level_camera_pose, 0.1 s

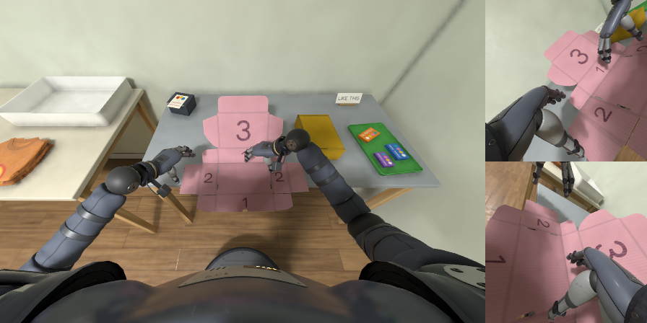R 69 559 373, 0 100 0, -86 0 51, 96, tips 15 -13 123, 21 106 124, 4 106 125, -13 107 122, -28 104 102. L -221 520 336, 13 95 28, -41 31 -85, 96, tips 15 12 123, 21 -106 124, 4 -106 125, -13 -107 121, -28 -105 102. Base. Head 0 55. Camera 1392, 0 82 57, 100 0 0
R517640343500600500414500551096t500500500i500500500m500500500r500500500l500500500 L445630334513595528459531415096t500500500i500500500m500500500r500500500l500500500 B500500500 E500500

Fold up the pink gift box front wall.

R516642343500600500414500551096t500506501i500491502m500495500r500494500l500496502 L447630331516594529456534417093t500491501i500509501m500507500r500506500l501504503
